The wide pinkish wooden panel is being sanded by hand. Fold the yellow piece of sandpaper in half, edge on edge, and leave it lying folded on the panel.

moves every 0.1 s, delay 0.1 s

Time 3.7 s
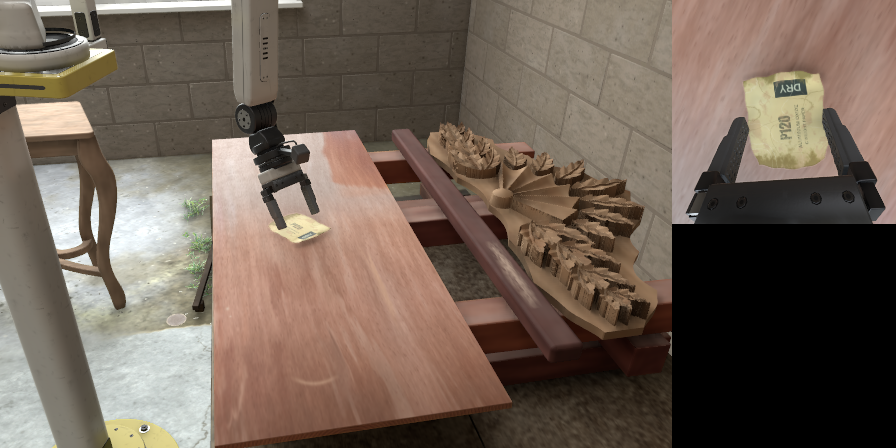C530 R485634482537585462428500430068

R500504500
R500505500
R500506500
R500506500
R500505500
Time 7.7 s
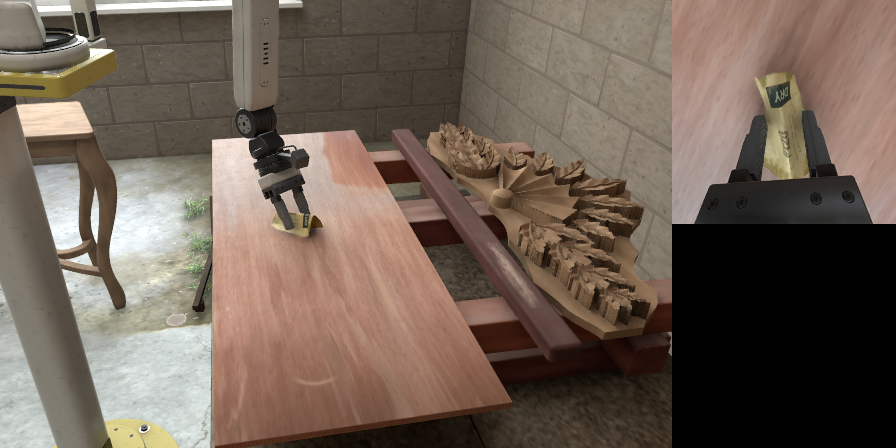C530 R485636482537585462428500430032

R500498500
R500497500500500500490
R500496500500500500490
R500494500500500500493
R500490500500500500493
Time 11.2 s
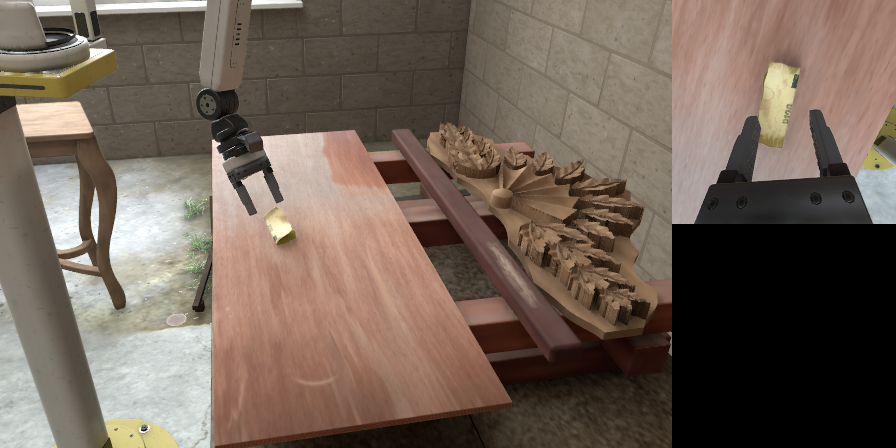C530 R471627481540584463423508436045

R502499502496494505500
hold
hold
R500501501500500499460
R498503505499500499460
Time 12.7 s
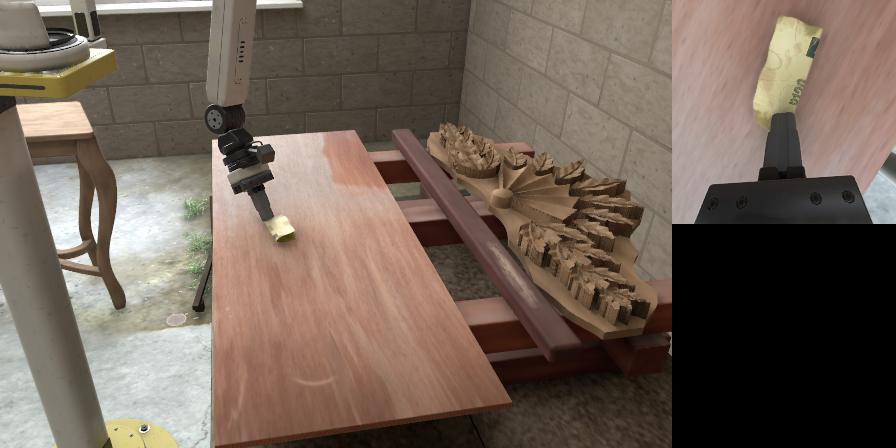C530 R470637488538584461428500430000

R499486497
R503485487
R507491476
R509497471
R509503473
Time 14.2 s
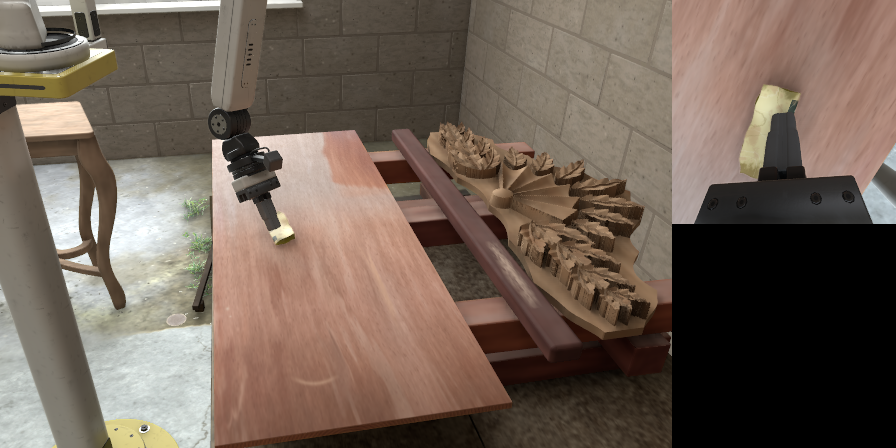C530 R474634474538584462429500430000

R506504484
R504512495
R502513500
R501510500
R501506500
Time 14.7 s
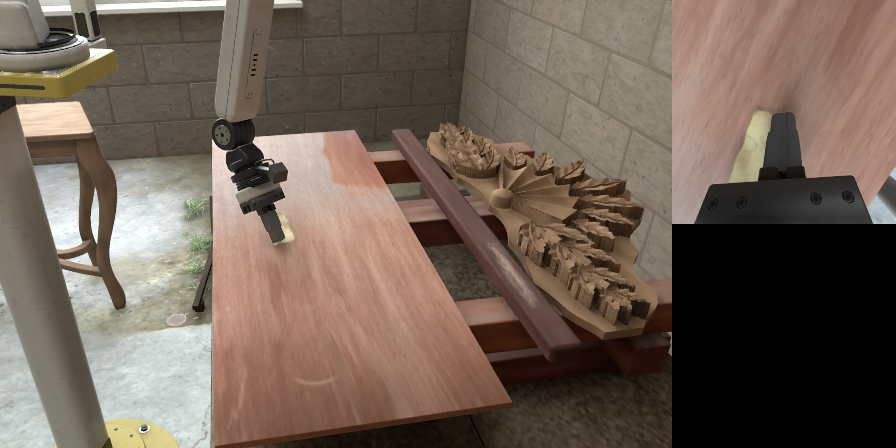C530 R477637469538584462428500430000

R500505500
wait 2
R499494500
R498482500
R496469504
R492460508500500500540
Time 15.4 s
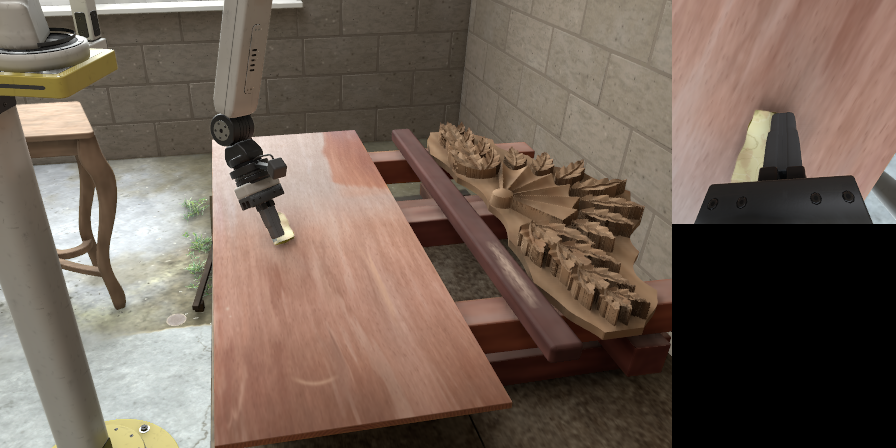C530 R476633469538584462428500430000

R489458512500500500540
R488461514500501500540
R490470513500500500539
R492480509
R495490505
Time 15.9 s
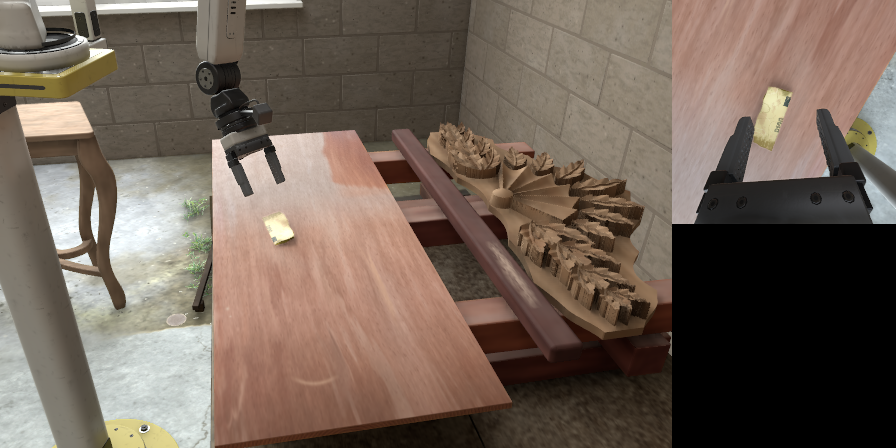C530 R472614474538584462428500430057

hold
hold
hold
hold
hold
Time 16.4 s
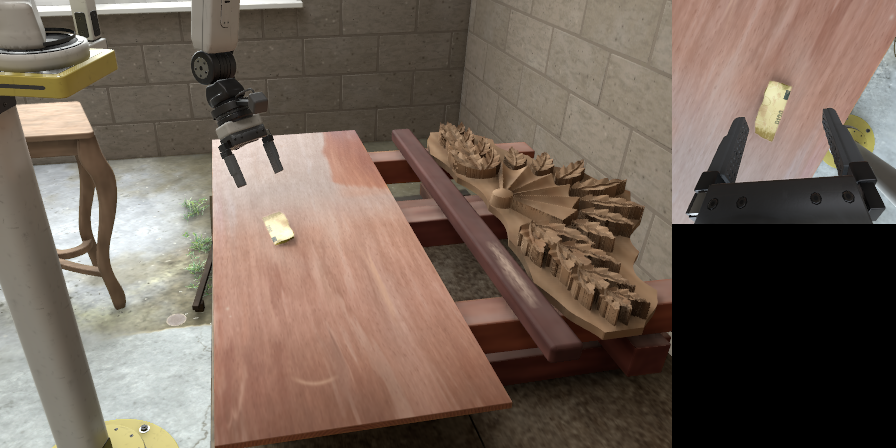C530 R470611476538584462428500430068

hold
hold
hold
hold
hold
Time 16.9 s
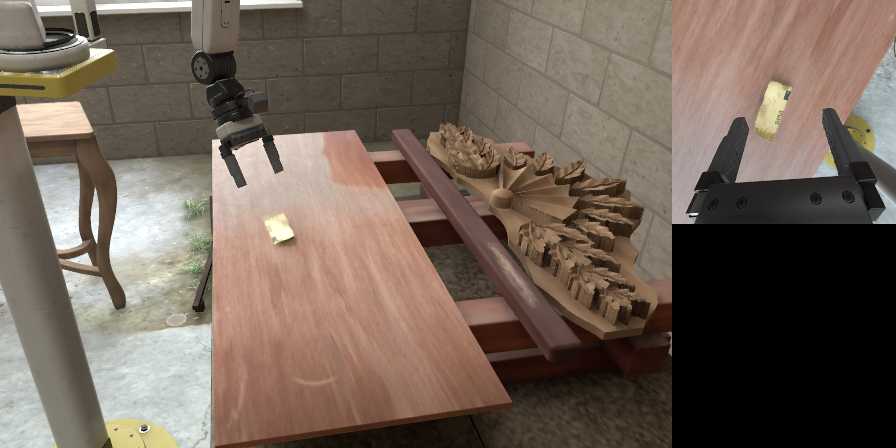C530 R470611476538584462428500430068

done
